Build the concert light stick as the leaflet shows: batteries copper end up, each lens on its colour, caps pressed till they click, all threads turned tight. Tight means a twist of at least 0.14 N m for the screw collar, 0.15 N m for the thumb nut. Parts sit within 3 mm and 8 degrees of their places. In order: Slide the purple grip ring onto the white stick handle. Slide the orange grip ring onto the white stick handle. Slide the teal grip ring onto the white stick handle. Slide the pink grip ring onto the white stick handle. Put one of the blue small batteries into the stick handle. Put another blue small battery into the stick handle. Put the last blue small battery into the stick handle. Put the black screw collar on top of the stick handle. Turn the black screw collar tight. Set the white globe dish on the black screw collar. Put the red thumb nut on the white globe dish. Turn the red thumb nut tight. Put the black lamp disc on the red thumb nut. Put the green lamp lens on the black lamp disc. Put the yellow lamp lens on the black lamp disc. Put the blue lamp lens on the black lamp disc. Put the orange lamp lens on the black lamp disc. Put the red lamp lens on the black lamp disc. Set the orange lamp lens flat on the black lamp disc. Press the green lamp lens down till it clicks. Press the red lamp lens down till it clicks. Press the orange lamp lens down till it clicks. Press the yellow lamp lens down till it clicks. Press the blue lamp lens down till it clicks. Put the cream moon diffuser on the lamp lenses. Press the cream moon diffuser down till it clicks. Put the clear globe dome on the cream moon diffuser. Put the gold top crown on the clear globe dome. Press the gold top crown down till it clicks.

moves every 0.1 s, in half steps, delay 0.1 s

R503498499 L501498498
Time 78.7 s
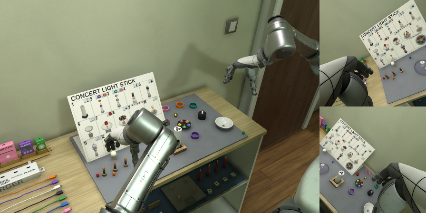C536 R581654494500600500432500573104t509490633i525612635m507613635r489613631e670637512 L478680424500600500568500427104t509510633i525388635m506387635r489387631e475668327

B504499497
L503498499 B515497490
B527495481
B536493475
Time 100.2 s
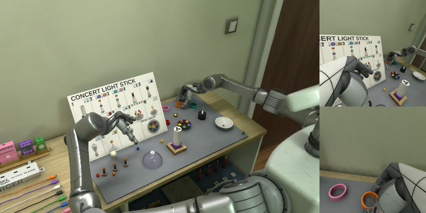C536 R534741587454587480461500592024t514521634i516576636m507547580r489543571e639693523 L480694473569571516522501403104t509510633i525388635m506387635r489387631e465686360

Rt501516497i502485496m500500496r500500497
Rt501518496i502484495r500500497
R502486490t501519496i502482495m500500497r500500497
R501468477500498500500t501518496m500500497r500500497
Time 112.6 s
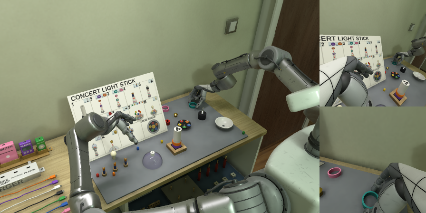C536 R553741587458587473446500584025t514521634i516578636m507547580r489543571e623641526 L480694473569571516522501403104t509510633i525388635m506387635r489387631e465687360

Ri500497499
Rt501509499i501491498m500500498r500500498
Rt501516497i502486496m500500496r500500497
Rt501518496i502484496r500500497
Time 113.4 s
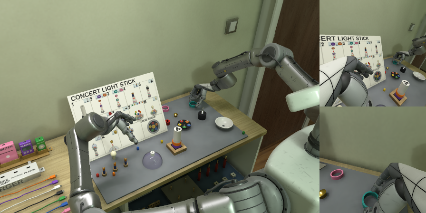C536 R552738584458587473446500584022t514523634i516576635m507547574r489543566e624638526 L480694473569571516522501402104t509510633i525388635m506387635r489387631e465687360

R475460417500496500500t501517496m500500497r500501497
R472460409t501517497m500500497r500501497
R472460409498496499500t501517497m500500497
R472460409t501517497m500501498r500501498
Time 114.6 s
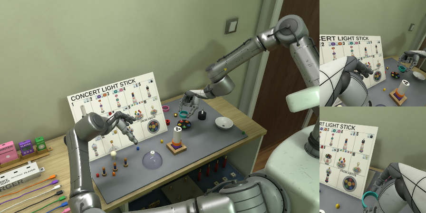C536 R533712527459587471441499581022t514523634i516575635m507548568r488547560e627606514 L480694473569571516522501402104t509510633i525388635m506387635r489387631e465687360

R474470410t500517496
R474480410498496499500t500517496
R478494425t500517496
R486510449t500517496
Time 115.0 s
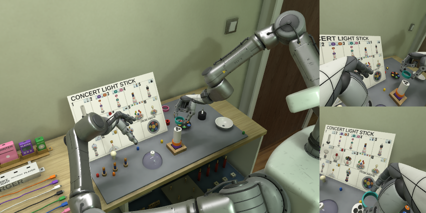C536 R527707507460587470439500580022t514523634i516575635m507548568r488547560e622601509 L480694473569571516522501402104t509510633i525388635m506387635r489387631e465687360

R494514476499498502500t500517496
R499508491t500517496
Rt500517496
Rt500517496
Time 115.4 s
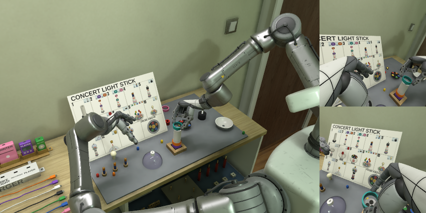C536 R525709503460587470439500579022t514523634i516575635m507548568r488547560e620604510 L480694473569571516522501403104t509510633i525388635m506387635r489387631e465687360

Rt500517496
R505500498t500517496
R505502498498500499500t500517496
R505506498t500517496
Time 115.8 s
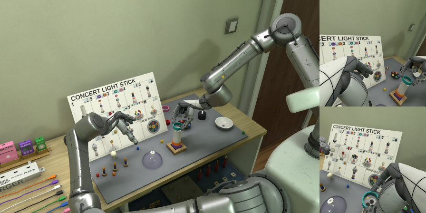C536 R526709502460587469439500579022t514523634i516575635m507548568r488547560e620604511 L480694473569571516522501403104t509510633i525388635m506387635r489387631e465687360

R504510500t500517496
R504516500t500517496
R503520499t500517496
R503530499t500517496
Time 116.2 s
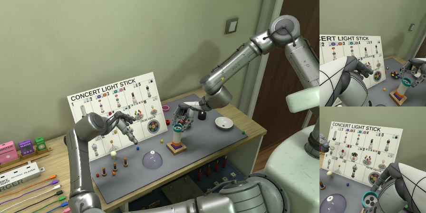C536 R526712502461586469439501579022t514523634i517575635m507548568r488547560e619606512 L480694473569571516522501403104t509510633i525388635m506387635r489387631e465687360

R502548501t500518496e483544517
R502556501t500518496e480550518
R503554499t500518496e487558523
R504544500t500518496
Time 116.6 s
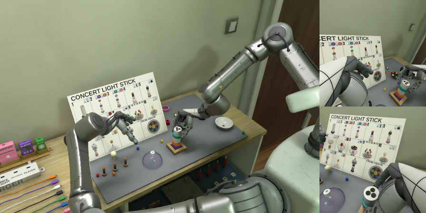C536 R526723502461587469439501579022t514523634i516575635m507548568r488547560e617614515 L480694473569571516522501403104t509510633i525388635m506387635r489387631e465687360

R504530500t500518496
R503514499t500518496
R503504499t500518496
R503500499t499518496
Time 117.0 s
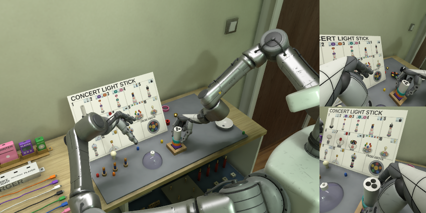C536 R526729502461586469439501579022t514523634i516575635m507548568r488547560e617622519 L480694473569571516522501403104t509510633i525388635m506387635r489387631e465687360

Rt499518496
Rt499518496
Rt499518496
Rt499518496
R504498501t499518496
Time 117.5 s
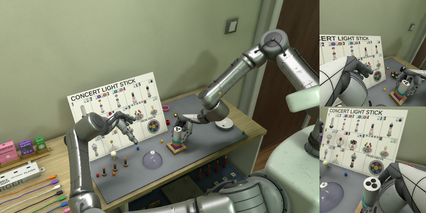C536 R526729502461586469439501579022t514523634i516575635m507548568r488547560e617622519 L480694473569571516522501403104t509510633i525388635m506387635r489387631e465687360

Rt499518496
Rt499518496
Rt499518496
R503498499t499518496
Rt500513497i502487497
R503498499501502498500t500505499i501496499
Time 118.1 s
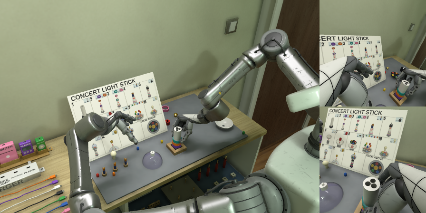C536 R526729502461586469439501579022t514523634i516575635m507548568r488547560e617622519 L480694473569571516522501403104t509510633i525388635m506387635r489387631e465687360

Rt500499500i500501500
R503498499498502499500
R503496499498504499500t500499500
R502496501498504499500i500501500
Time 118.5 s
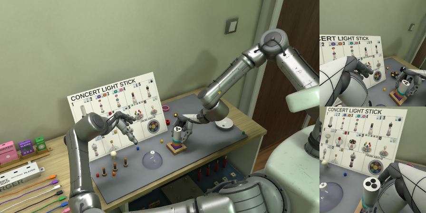C536 R526729502461587469440502580025t514521634i517577635m507548568r488547560e616622518 L480694473569571516522501403104t509510633i525388635m506387635r489387631e465687360

R504492500t500497500i500503500
R511474504t499494500i500508500m500499504r500499503
R518452514t499495500m500498507r501497507
R523442533t500498500i500504500m500498508r501497507
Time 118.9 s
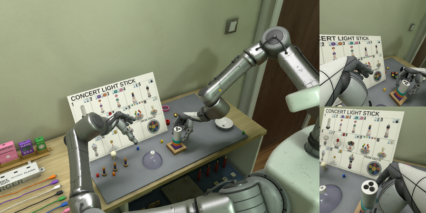C536 R527725503461587469441502581032t513517634i517583635m507547570r489546562e617619518 L479694473569571516522501403104t509510633i525388635m506387635r489387631e465687360

R525448555m500500507r500498506
R513476581500498500500m500501505r500500504e504468484
R499506601500496500500m500501503r500500503e480494490
R491520608500494500500e467514496
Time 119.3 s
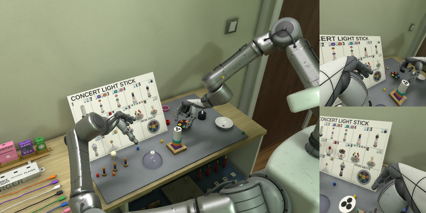C536 R530717517461587469440502580033t513516634i516585635m507547579r489544570e623609515 L480694473569571516522501403104t509510633i525388635m506387635r489387631e465687360

R492522607502494501500m500500501e460524497 L502498501
R494522605e458530498
R495520604502498501500e455542504
R494520605502496501500e457554506
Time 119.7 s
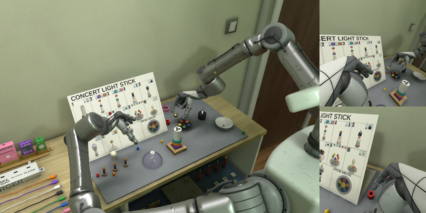C536 R528722541462587467437502578033t513516634i516585635m507547580r489543571e615613514 L480694473569571516522501403104t509510633i525388635m506387635r489387631e465687360

R493522605504496501500e458568509
R492524607503496503500e460580510
R493524605e462594513
R494526601501498503500
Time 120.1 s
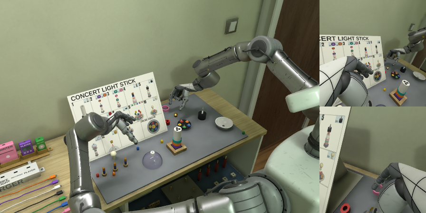C536 R525727564463587466434501575033t513516634i516585635m507547580r489543571e607625515 L480694473569571516522501403104t509510633i525388635m506387635r489387631e465687360

R495530593502496501500
R498536564
R500540528503500503500
R501526507
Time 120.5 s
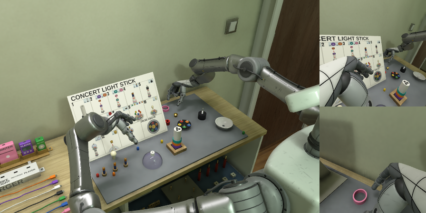C536 R524734581464587465432501573033t513516634i516585635m507547580r489543571e601648517 L480694473569571516522501403104t509510633i525388635m506387635r489387631e465687360

hold
hold
R503498499500500500500
hold
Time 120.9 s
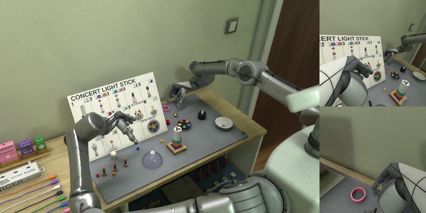C536 R524737582463587466432500573033t513516634i516585635m507547580r489543571e601653517 L480694473569571516522501403104t509510633i525388635m506387635r489387631e465687360

hold
R505498498
hold
R494496493
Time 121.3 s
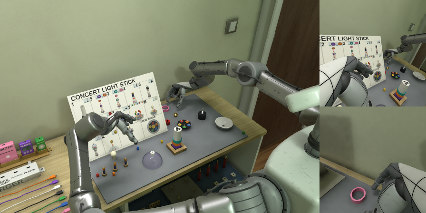C536 R524737582463587466432500573033t513516634i516585635m507547580r489543571e600653517 L480694473569571516522501403104t509510633i525388635m506387635r489387631e465687360

R475496486
R462500481
R460506477
R469514481
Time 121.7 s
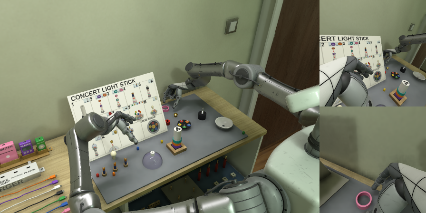C536 R517737579463587466432500573033t513516634i516585635m507547580r489543571e597655515 L480694473569571516522501403104t509510633i525388635m506387635r489387631e465687360

R487522490
R501522496
hold
hold
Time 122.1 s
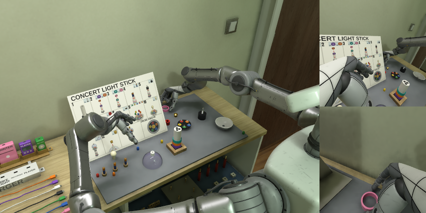C536 R514741578464587466432500573033t513516634i516585635m507547580r489543571e594662513 L480694473569571516522501403104t509510633i525388635m506387635r489387631e465687360

hold
hold
hold
hold
R507498494
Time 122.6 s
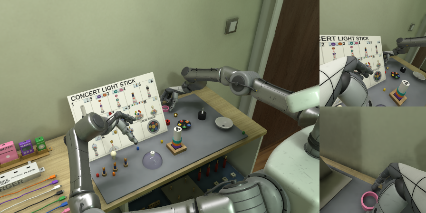C536 R514741578463587466432500573033t513516634i516585635m507547580r489543571e594662513 L480694473569571516522501403104t509510633i525388635m506387635r489387631e465687360

R507496494
hold
hold
hold
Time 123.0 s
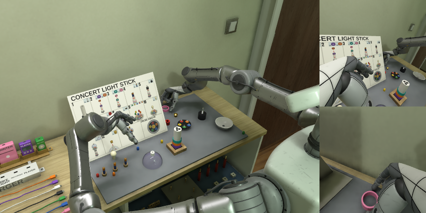C536 R514741577463587466432500573033t513516634i516585635m507547580r489543571e594661513 L480694473569571516522501403104t509510633i525388635m506387635r489387631e465687360

Rt501503500i500497500
Rt501504500i500495500
hold
Rt501503500i500495500
Rt501503500i500495500
Rt501503500i500495500
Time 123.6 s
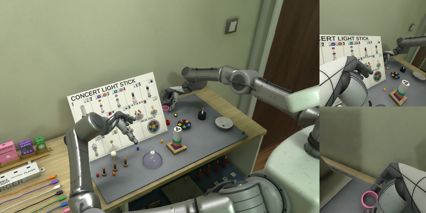C536 R514741577463587466432500573027t514520634i517580635m507547580r489543571e594661513 L480694473569571516522501403104t509510633i525388635m506387635r489387631e465687360

Rt501504500i500495500
Rt500503499i500497499
Rt501509499i501491498m500500498r500500498
Rt501515497i502485496m500500496r500500497
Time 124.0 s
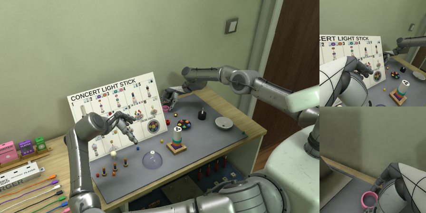C536 R514741577463587466432500573023t514522634i517576635m507547580r489543571e594661513 L480694473569571516522501403104t509510633i525388635m506387635r489387631e465687360

R506488491t501517497i502484496r500500497
R506470481t501518496i502483496m500500497r500500497
R509454461t501517496m500500497r500500497
R514452432t501517496m500500497r500500497
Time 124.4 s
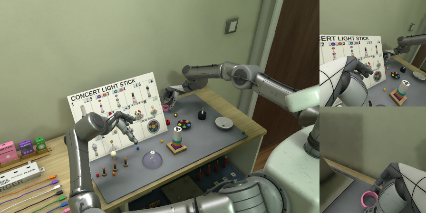C536 R514738575463587466432500573021t514523634i517575635m507547575r489544567e595655514 L480694473569571516522501403104t509510633i525388635m506387635r489387631e465687360

R518452412t501517497m500500497r500501497
R518452406t501517497m500500497r500501497
R517454408t501517497m500500497r500501497
R517454408t501517496m500500497
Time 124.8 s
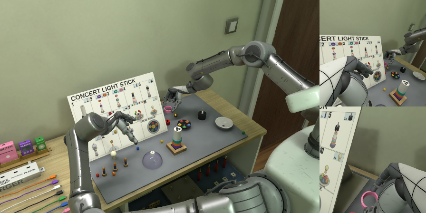C536 R518728557463587467432499573021t514523634i517575635m507547571r489545563e601630514 L480694473569571516522501402104t509510633i525388635m506387635r489387631e465687360

R517454408t501517496m500501497r500501498
R517454408t501517496
R517454408t501517496m500501499r500502499
R517454408t501517496
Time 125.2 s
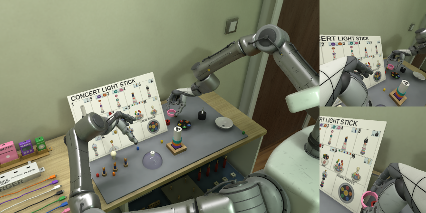C536 R521718537463587467432499573022t514524634i517575635m507548568r489546560e609613511 L480694473569571516522501402104t509510633i525388635m506387635r489387631e465687360

R516456407t501517496
R516456407t501517496
R517464408t501517496
R517478408t501517496e514480493
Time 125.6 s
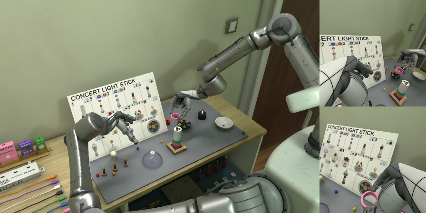C536 R524708517463587467432499573022t514524634i517575635m507548568r489547560e617602509 L480694473569571516522501402104t509510633i525388635m506387635r489387631e465687360

R514494422t501517496
R510510448t501517496
R507516473t501517496
R504508491t501517496
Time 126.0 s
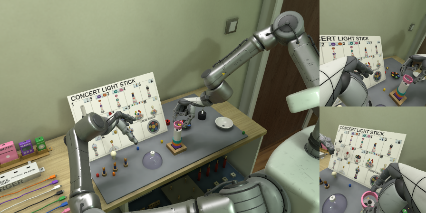C536 R527708503463587466432500573022t514524634i517575635m507548568r489547560e621601509 L480694473569571516522501403104t509510633i525388635m506387635r489387631e465687360

Rt501517496
Rt501517496
Rt501517496
Rt501517496
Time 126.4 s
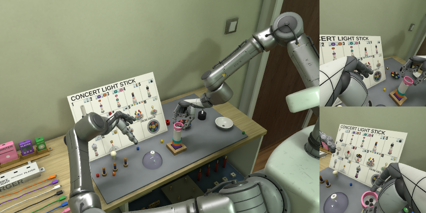C536 R527709502463587466432500573022t514524634i517575635m507548568r489547560e621602510 L480694473569571516522501403104t509510633i525388635m506387635r489387631e465687360

Rt501517496
R501500503t501517496
Rt501517496
Rt501517496
R503500499t501517496
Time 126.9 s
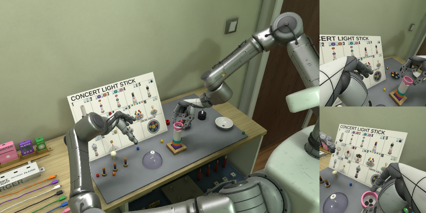C536 R527709502463587466432500573022t514524634i517575635m507548568r489547560e620603510 L480694473569571516522501403104t509510633i525388635m506387635r489387631e465687360

Rt501517496
Rt501517496
R502500501t501517496
R502502501499500497500t501517496
R502508501t501517496
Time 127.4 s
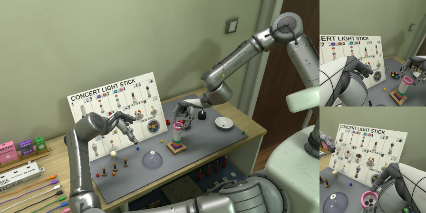C536 R526709502463587466432500573022t514524634i517575635m507548568r489547560e620603510 L480694473569571516522501403104t509510633i525388635m506387635r489387631e465687360

R503516499t501517496
R503526499t501517496
R503532499t501517496
R504546500t501517496
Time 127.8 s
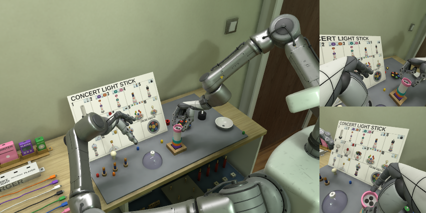C536 R526713503465587465432501573022t514524634i517575635m507548568r489547560e619606511 L480694473569571516522501403104t509510633i525388635m506387635r489387631e465687360

R503556499t501517496
R503548499t501517496
R503528499t501517496
R503510499t501517496
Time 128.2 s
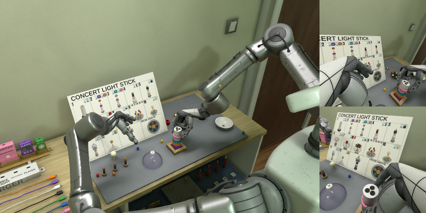C536 R526724503465587465432501573022t514524634i517575635m507548568r489547560e618617517 L480694473569571516522501403104t509510633i525388635m506387635r489387631e465687360

R504502500t501517496
Rt501517496
Rt501517496
Rt501517496
